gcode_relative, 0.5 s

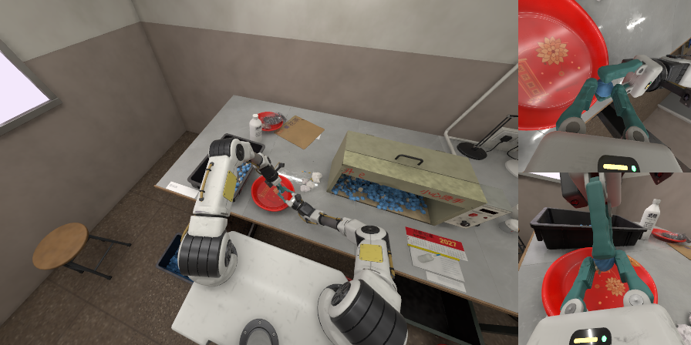R 507 72 866, 42 91 0, 83 -38 40, 26. L 511 86 886, -2 -54 -84, -59 -67 45, 21. Camera 14 26 1676, 57 21 -80, 34 -94 0

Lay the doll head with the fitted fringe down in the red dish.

T1 G91 G1 X0.0 Y0.0 Z0.0 A0.0 B0.0 C0.0 S0.0
T2 G91 G1 X-1.3 Y10.9 Z11.2 A0.0 B0.0 C0.0 S18.2
